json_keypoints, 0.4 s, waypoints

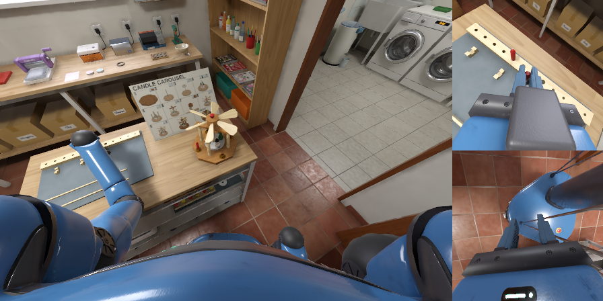R 83 -215 667, -35 1 -94, -58 79 22, 40. L 542 705 881, 39 69 -61, 87 -49 1, 12. Base. Camera 103 3 1465, 58 2 -82, 3 -100 0
{"right": {"points": [124.5, -215.5, 779.3, 100.1, -238.4, 660.2, 65.4, -191.3, 673.4]}, "left": {"points": [495.1, 622.7, 955.0, 556.6, 697.0, 881.6, 528.3, 713.0, 881.3]}, "base": [0.0, 0.0, 0.000]}

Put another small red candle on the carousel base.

{"right": {"points": [124.3, -215.8, 779.3, 99.9, -238.6, 660.2, 65.2, -191.5, 673.4]}, "left": {"points": [437.1, 482.4, 938.7, 497.5, 567.6, 878.8, 479.9, 577.6, 878.7]}, "base": [0.0, 0.1, 0.000]}
